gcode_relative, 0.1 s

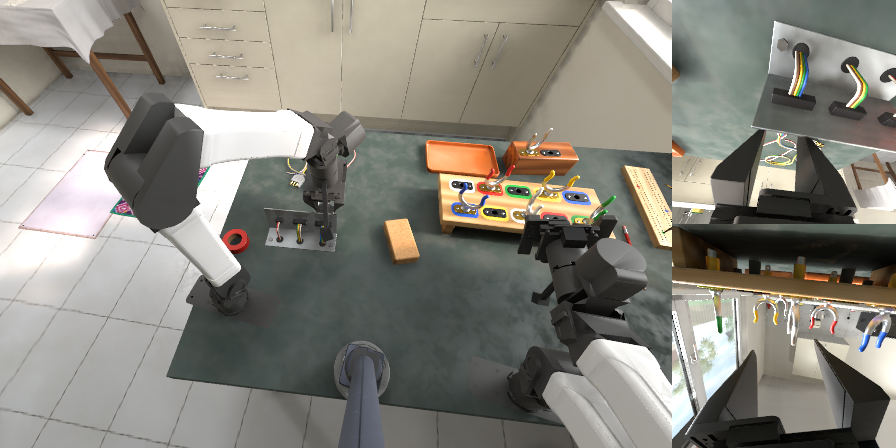R 348 -298 889, 99 1 -12, -5 95 -30, 75. L 316 170 817, 34 7 -94, -20 98 0, 40. Camera -92 21 1393, 53 16 -83, 29 -96 0

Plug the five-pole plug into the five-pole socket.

T2 G91 G1 X0.0 Y0.0 Z0.0 A0.0 B0.0 C0.0 S56.1
